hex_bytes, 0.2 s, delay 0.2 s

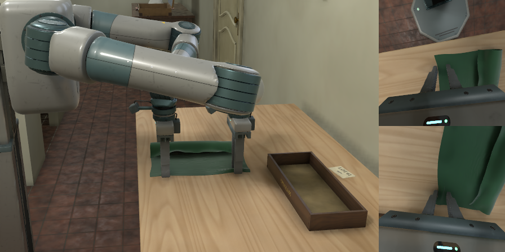R 143 592 1266, 0 100 2, -10 -2 100, 29. L -72 592 1242, 0 100 2, -10 -2 100, 30. Base. Camera 605, 0 34 94, 100 0 0

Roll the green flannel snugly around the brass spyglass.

7FC83B801800800800ECB80083D800800800800EDB800800800
